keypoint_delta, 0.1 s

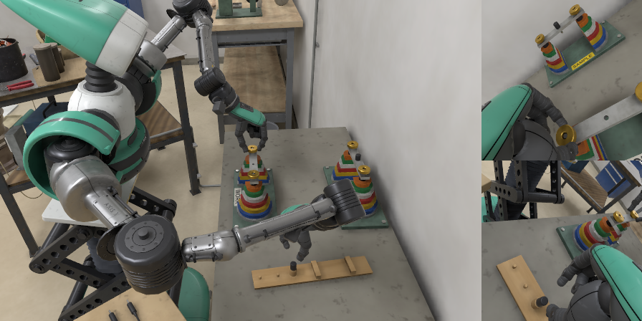R 83 627 578, 0 100 0, -58 0 81, 15, tips 15 26 124, 15 68 125, 6 43 74, -10 40 66, -21 39 59. L 7 570 909, -1 100 0, -100 -1 -7, 12, tips 17 -27 124, 16 -64 125, 7 -44 67, -9 -40 59, -21 -39 54. Base. Camera 1531, -3 56 83, 100 5 0

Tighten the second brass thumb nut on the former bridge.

R500500501503500495497500503t500500501i500500500m500500500r500500499l500500500 L500501502512501510486501490t501468488i506532485m500500498r500499498l500499499 B500500500
